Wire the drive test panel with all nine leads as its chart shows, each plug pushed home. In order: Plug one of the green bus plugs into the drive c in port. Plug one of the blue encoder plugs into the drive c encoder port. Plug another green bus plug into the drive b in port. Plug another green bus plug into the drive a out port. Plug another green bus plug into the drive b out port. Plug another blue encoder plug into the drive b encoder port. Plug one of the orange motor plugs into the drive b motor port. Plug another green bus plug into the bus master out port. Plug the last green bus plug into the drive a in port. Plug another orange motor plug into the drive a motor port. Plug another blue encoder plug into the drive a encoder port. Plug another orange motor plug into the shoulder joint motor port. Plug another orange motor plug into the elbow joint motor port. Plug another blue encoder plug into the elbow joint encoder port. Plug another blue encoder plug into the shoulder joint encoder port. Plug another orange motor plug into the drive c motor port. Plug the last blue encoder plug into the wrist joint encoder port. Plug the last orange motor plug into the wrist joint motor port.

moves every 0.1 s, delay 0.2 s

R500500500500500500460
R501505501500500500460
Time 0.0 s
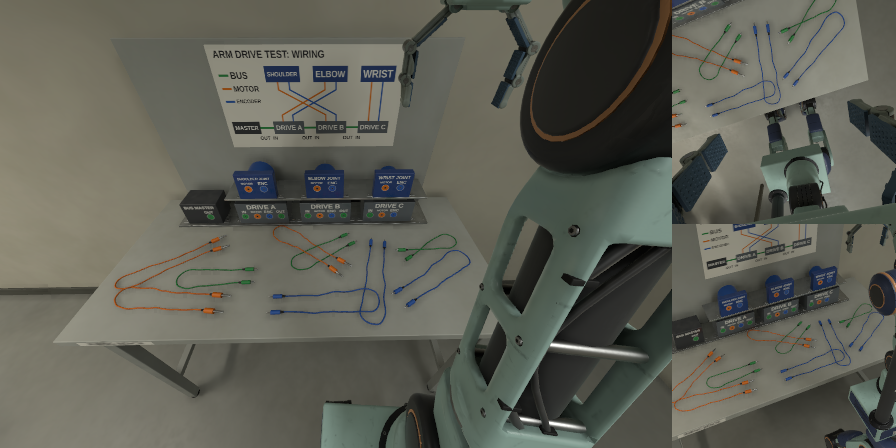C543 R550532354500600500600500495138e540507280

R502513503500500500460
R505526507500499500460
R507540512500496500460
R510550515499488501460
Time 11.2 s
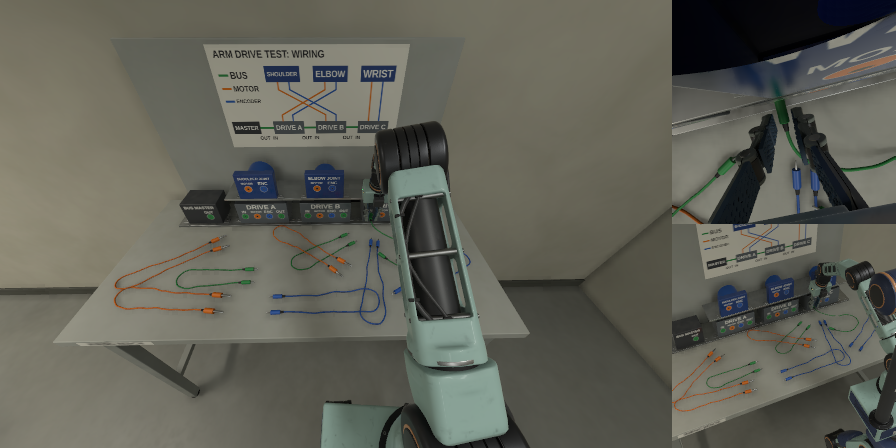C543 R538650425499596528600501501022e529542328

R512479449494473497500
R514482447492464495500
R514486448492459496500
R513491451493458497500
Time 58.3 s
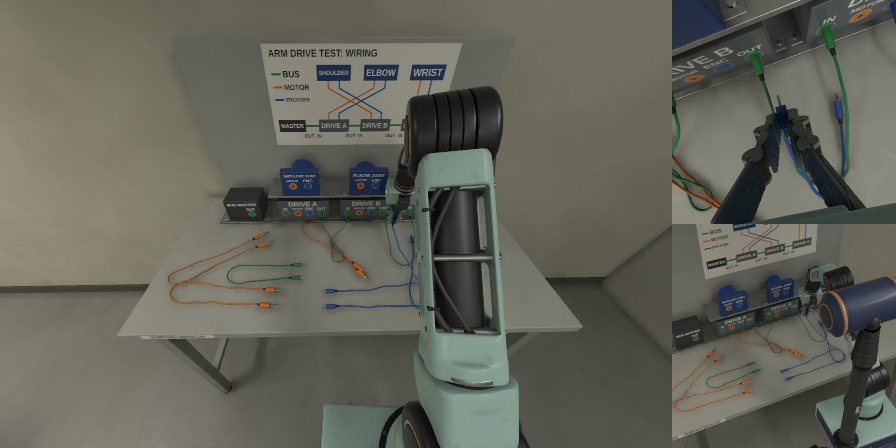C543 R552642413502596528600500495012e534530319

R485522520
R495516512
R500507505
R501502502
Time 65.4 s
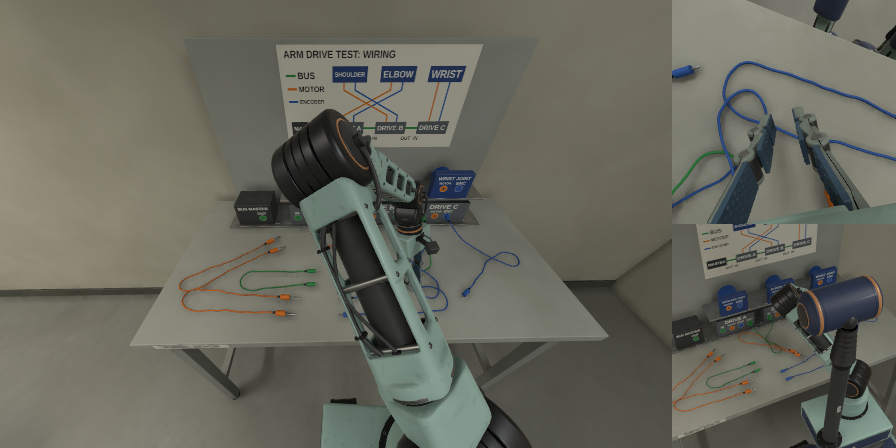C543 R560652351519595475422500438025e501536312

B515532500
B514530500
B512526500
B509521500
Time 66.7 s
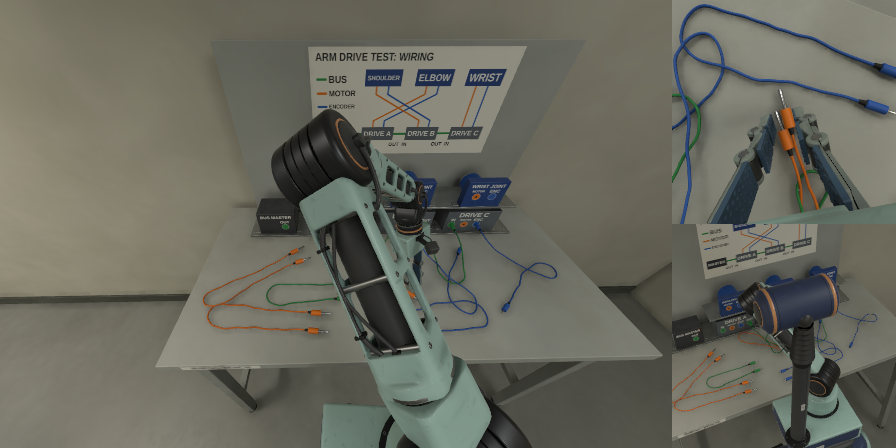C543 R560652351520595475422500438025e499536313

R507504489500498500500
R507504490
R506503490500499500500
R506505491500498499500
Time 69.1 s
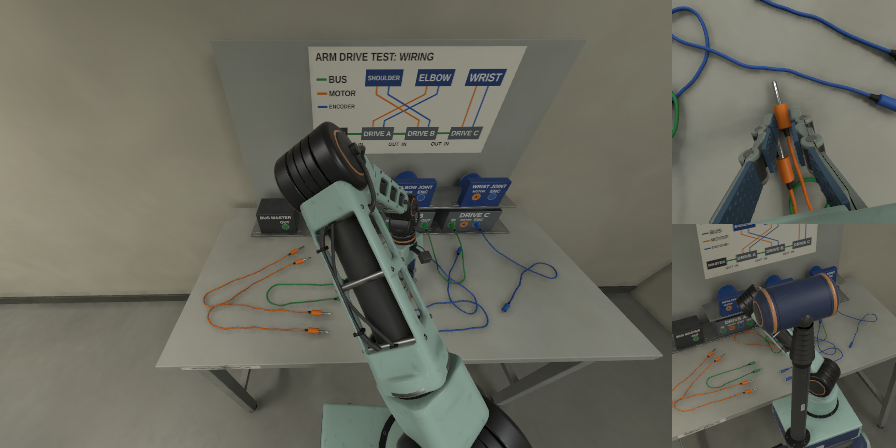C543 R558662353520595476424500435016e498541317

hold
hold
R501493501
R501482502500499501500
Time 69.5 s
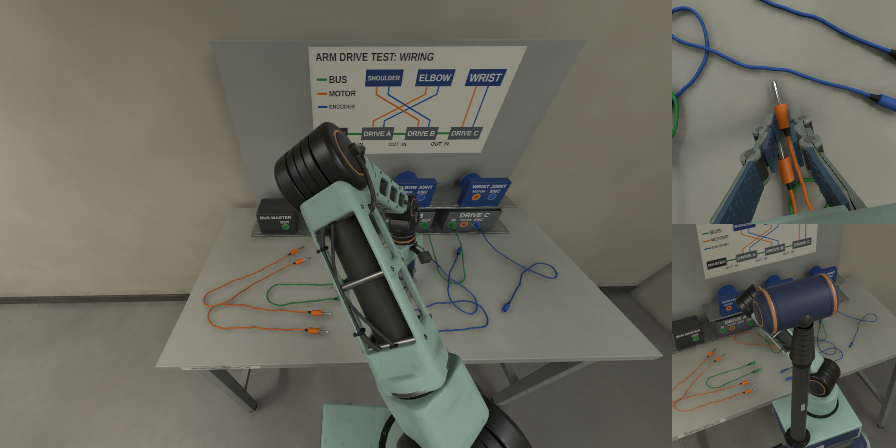C543 R558662353520595476424500435015e498541317

R501468508500493502500
R502460515500485504500
R503465522500473508500
R504475526501462510500
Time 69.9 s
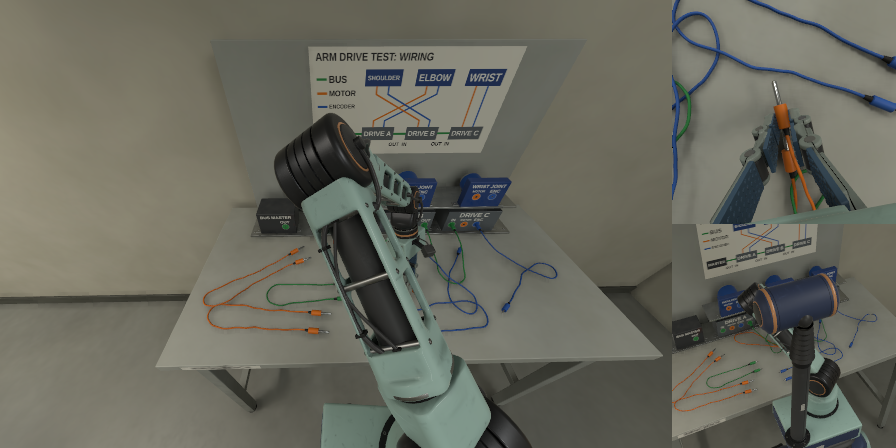C543 R559654354520595478427499432015e500536313

R504485527502457510500
R504490527504456508500
R504494527504456506500
R504497526505455505500
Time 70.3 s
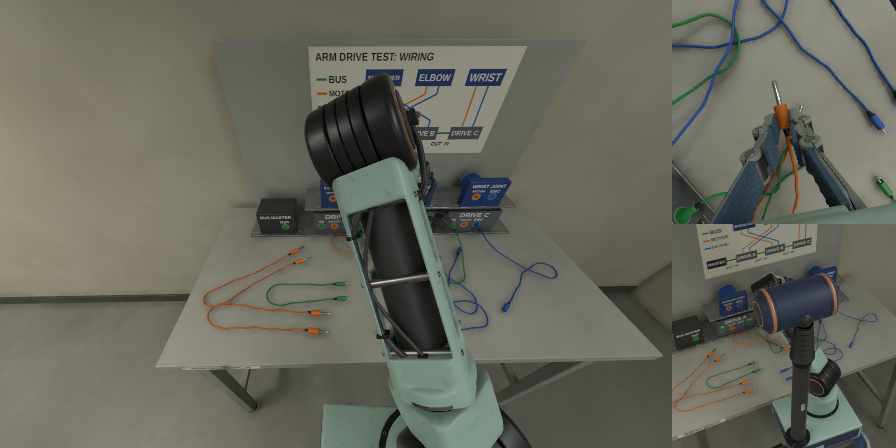C543 R560642365516598489472494404015e511526309

R504499525505455503500
R504500525506455501500
R503503525507456500500e523496500
R504505526508455498500
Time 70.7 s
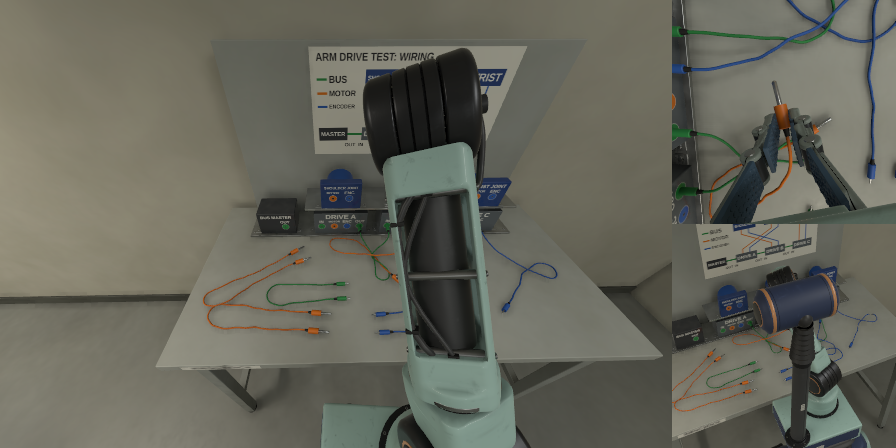C543 R562640376511599505539501408015e523521307

R504507527508455496500
R503510527509456494500
R502516528509460493500
R502520527508466493500
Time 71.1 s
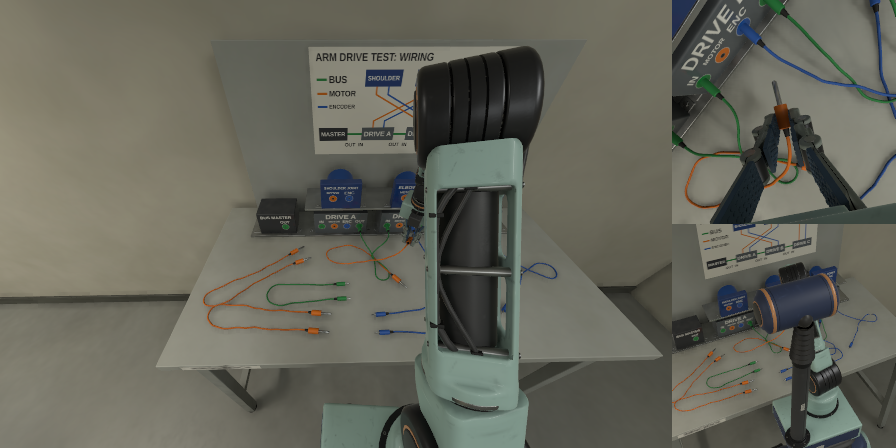C543 R564642388505598521588506453015e534521308

R501521521505480496500
R500517513502494499500
R499509506501499500500
hold
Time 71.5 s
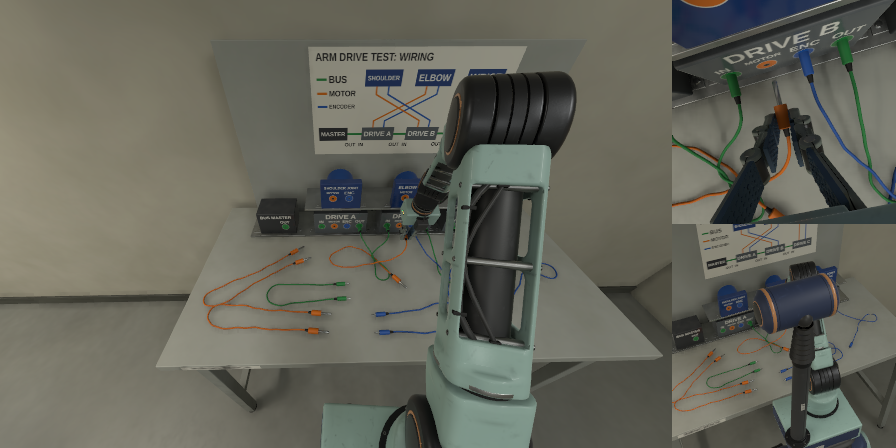C543 R565650399500594533600500500015e545525313

hold
hold
R499500504499500500500
R498499508498500501500
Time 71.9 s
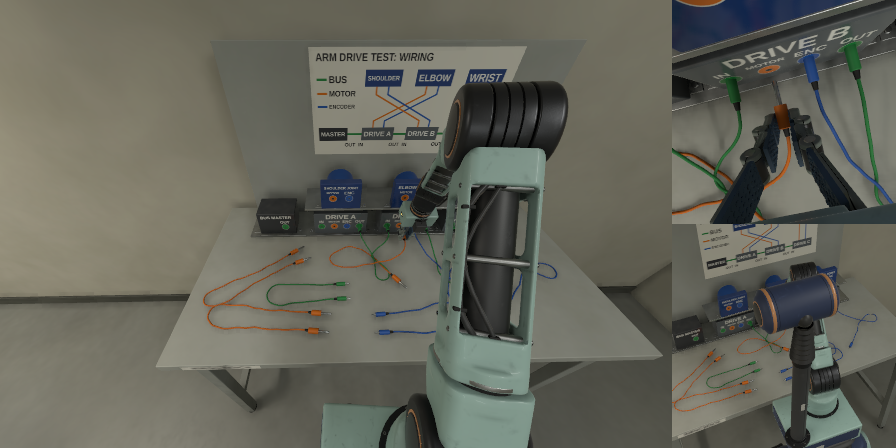C543 R565652400500594534600500501015e546527315

R498500511
R499500512
R499500513
R500500512
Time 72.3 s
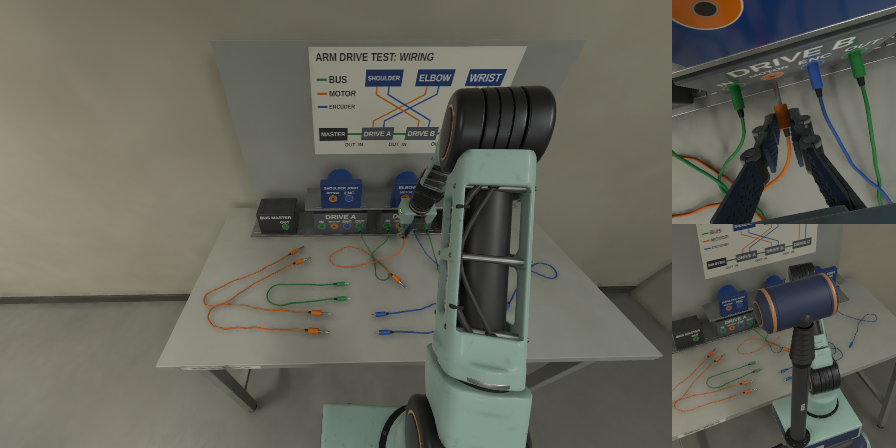C543 R564652403499595532600501501015e545529317

R500500510
R500500510
R500500509
R500500509
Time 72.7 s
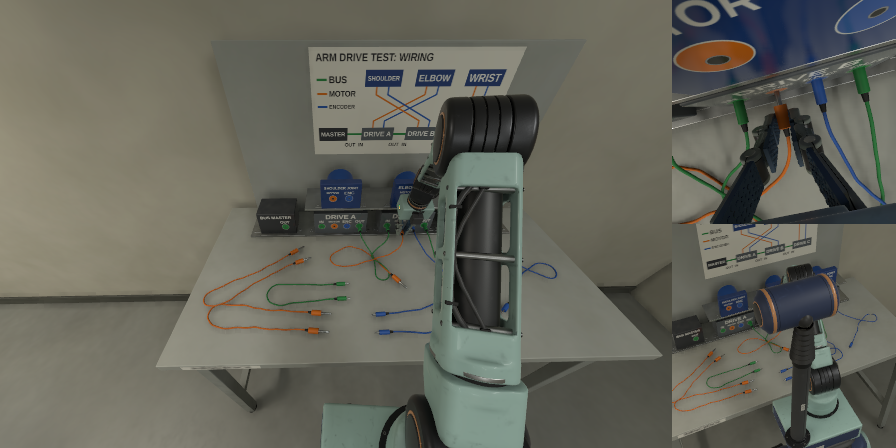C543 R564652408499595531600501501015e545532320

R499500511
R499500513
R499500515
R499500517
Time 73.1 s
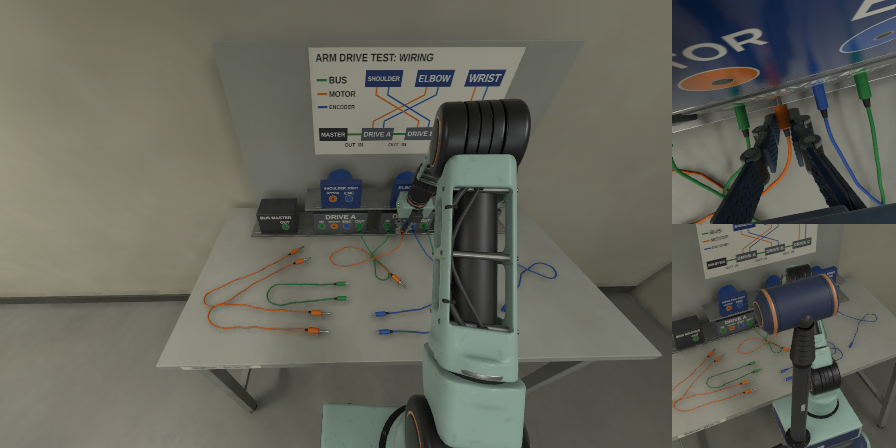C543 R564652410499595530600501501015e545533322

hold
hold
R499500504
R500500500
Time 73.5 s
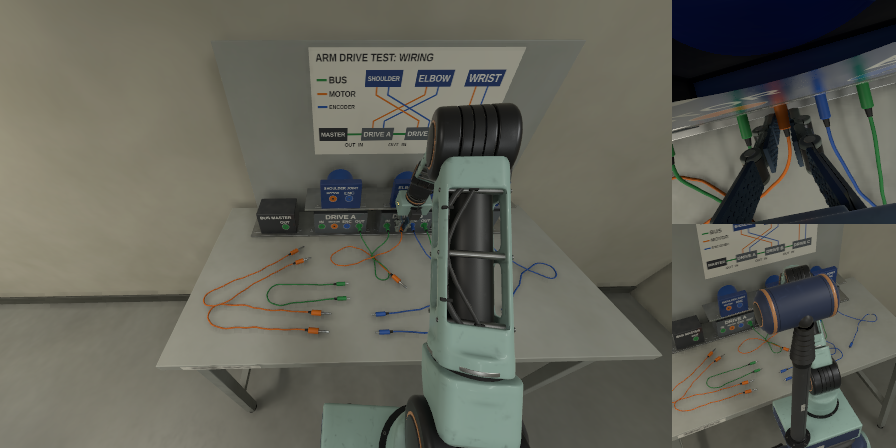C543 R564652412499595530600501501015e544534323

R500500499
hold
hold
hold
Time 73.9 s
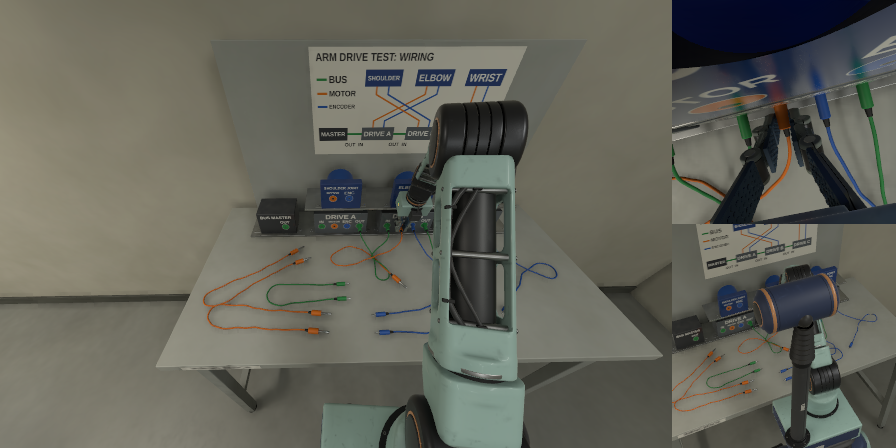C543 R564652411499595532600501501015e545533322

hold
R500500499
hold
hold
R500500499500499500510
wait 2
R500500500
R499497496500501500497
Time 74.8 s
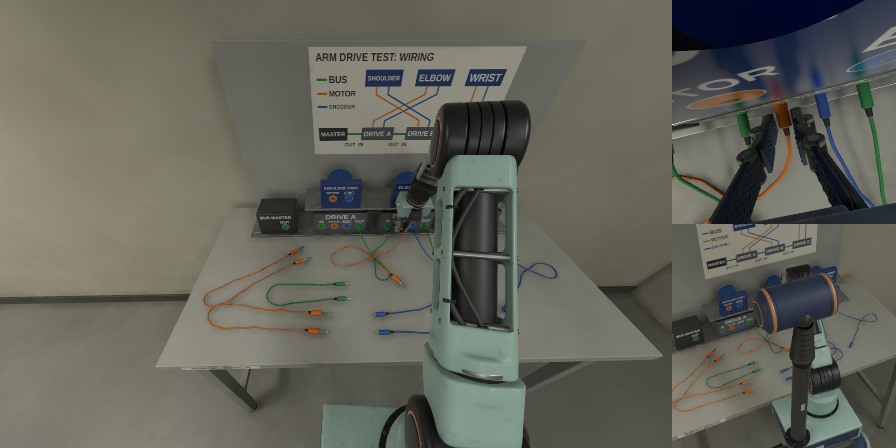C543 R564652411499595532600501502025e545533322

R498491490
R493484480499503500500
R483478468498508501500
R471477460497517502500
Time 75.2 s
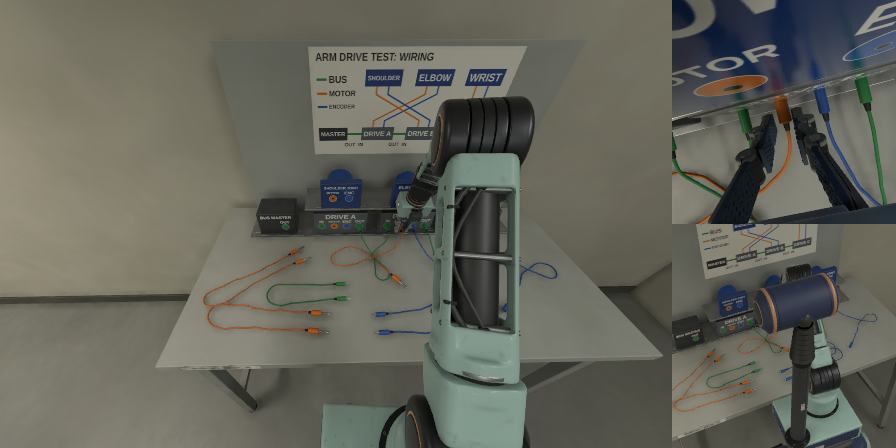C543 R564651409499595532600501501022e544531320

R462479456495527502500
R456485457494535502500
R454490460494539502500
R452494461495541501500
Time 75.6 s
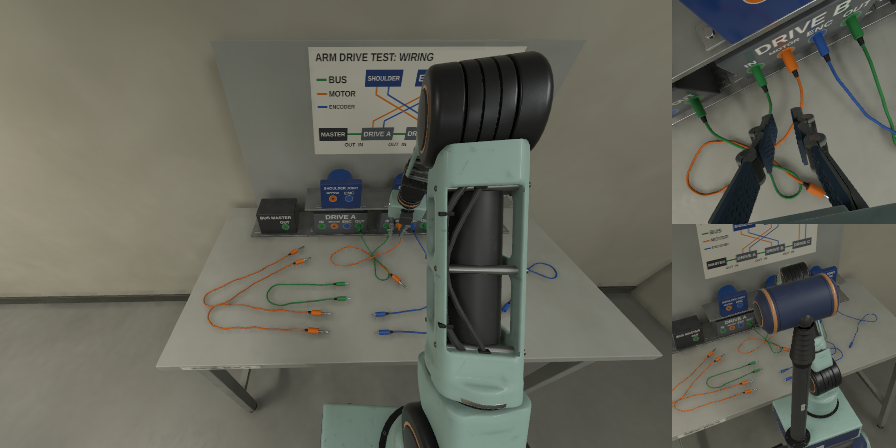C543 R552641393504596528597503476022e532520307

R450499462496543499500
R447503463498545498500e444510479
R447509463499544496500
R449515466500539496500
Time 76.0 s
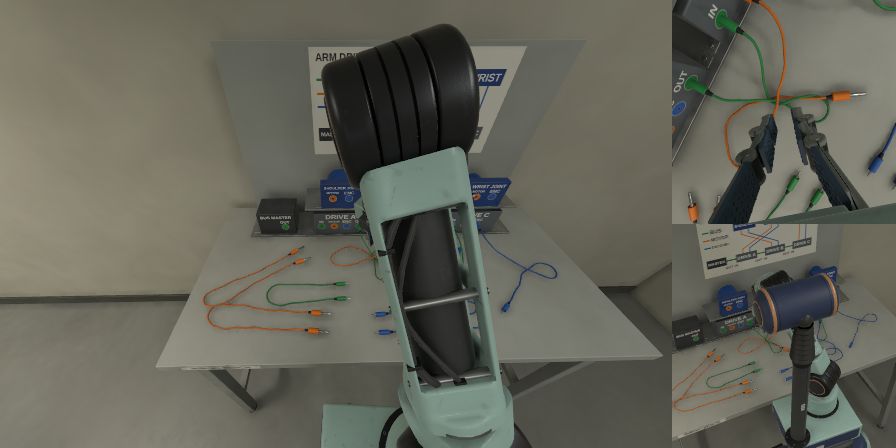C543 R531638376516598516566502424022e510518295

R455523471501531496500
R466527478501521497500
R481525488500510499500
R493518495500503500500
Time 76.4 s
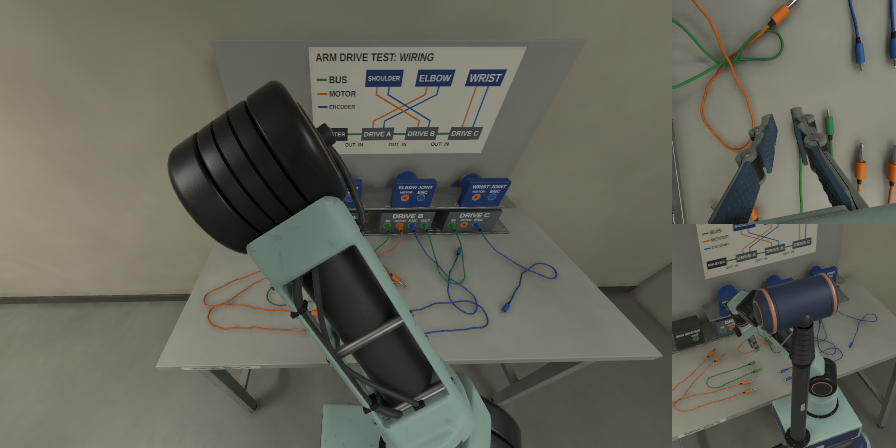C543 R509645361527596503513500401022e488526288

hold
hold
R500500500
hold
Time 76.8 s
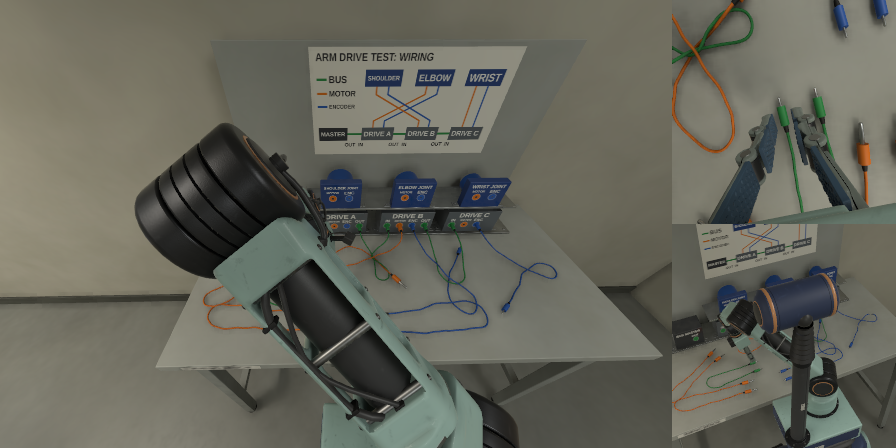C543 R504653358529596501504500400022e482531288

hold
R500510501
R499519503
R499519503
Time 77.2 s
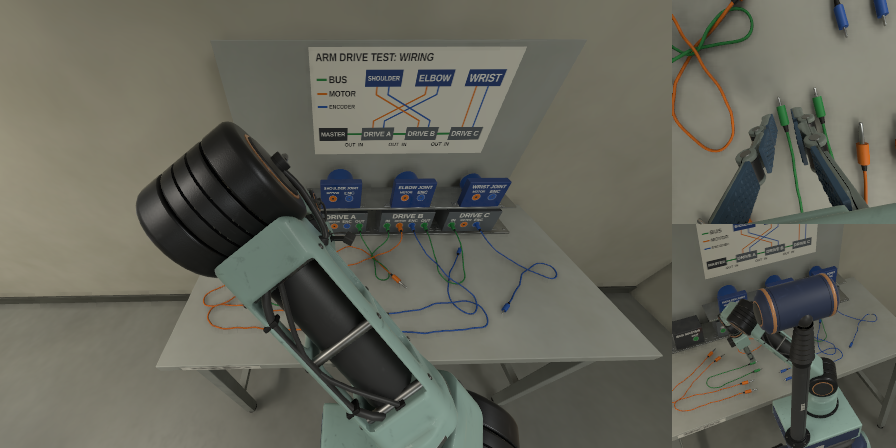C543 R504653358528596501504500400022e482531288

R500512501
R501509500
R500508500500500500478
R500505500
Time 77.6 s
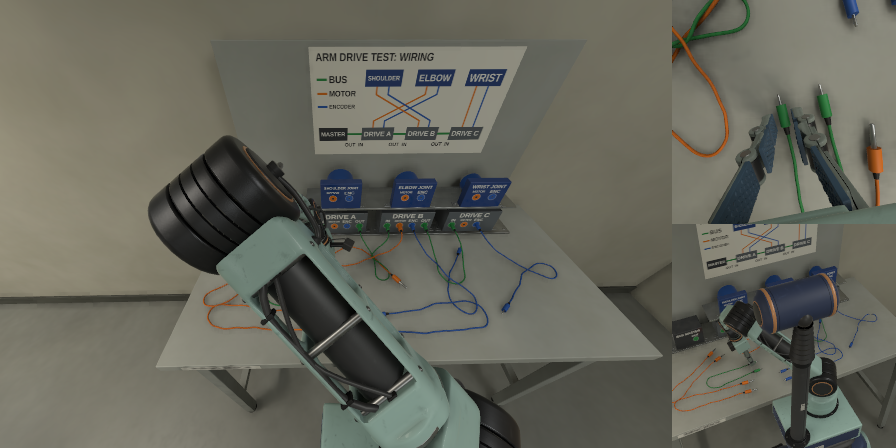C543 R504660359529596501504500400022e480535292

R500503500
hold
hold
R500494500
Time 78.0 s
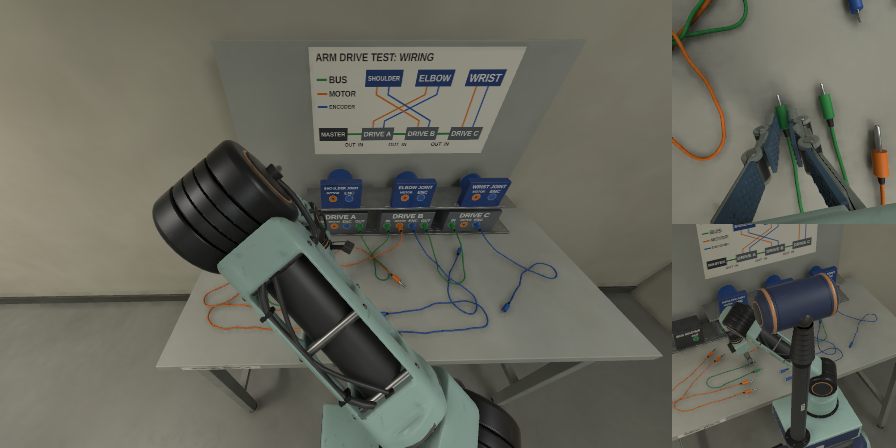C543 R504662359529596501504500400012e479536293

R498483501500499500500
R492468505500498501500
R484457511499494501500
R471459518498482502500
